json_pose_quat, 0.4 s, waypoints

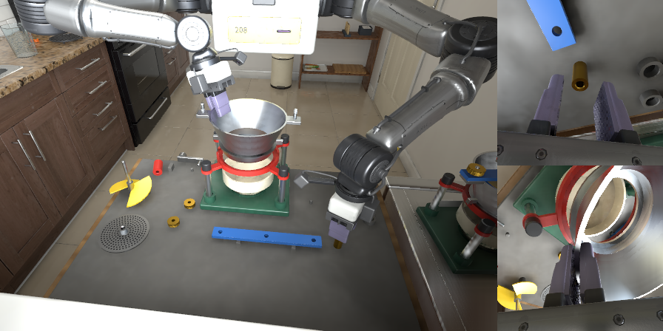R 368 -77 222, 18 31 -93, 47 81 36, 5. L 568 210 71, 0 0 -100, -86 50 0, 34. Base. Camera 1001 64 549, -79 -9 -61, -12 99 0
{"right": {"position": [0.368, -0.077, 0.222], "rotation": [0.047, 0.254, 0.950, 0.176], "gripper": 0.005}, "left": {"position": [0.568, 0.210, 0.071], "rotation": [0.001, -0.498, 0.867, 0.000], "gripper": 0.034}, "base": [0.000, 0.000, 0.000]}

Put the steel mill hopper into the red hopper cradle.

{"right": {"position": [0.369, -0.078, 0.210], "rotation": [0.047, 0.252, 0.950, 0.179], "gripper": 0.000}, "left": {"position": [0.568, 0.209, 0.071], "rotation": [0.001, -0.497, 0.867, -0.001]}}
